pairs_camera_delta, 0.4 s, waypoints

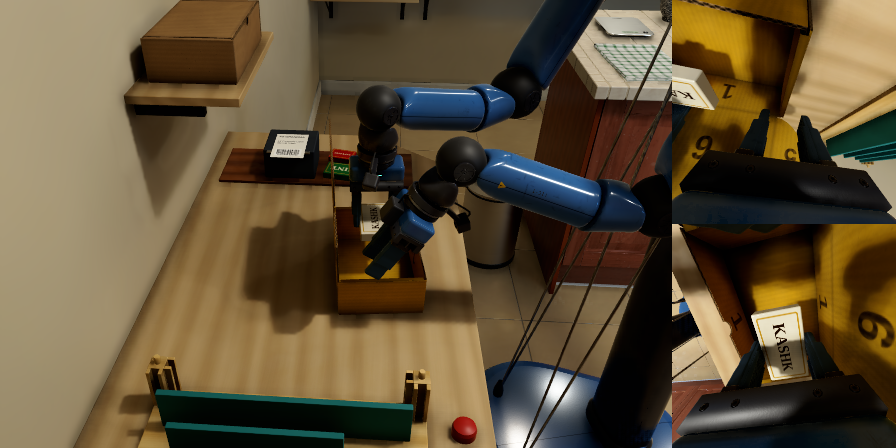R 72 -11 1152, 0 81 58, -100 1 -1, 55. L 64 61 1024, -56 69 46, 4 57 -82, 40. Base. Camera 755, 0 -82 -57

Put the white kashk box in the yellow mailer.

R: position x=-4 y=+10 z=-15 rotation rx=-0.5 ry=-0.4 rz=-0.3 grip=-1 | L: position x=+0 y=+0 z=+0 | base forward=+0 left=+0 turn_left=+0.0
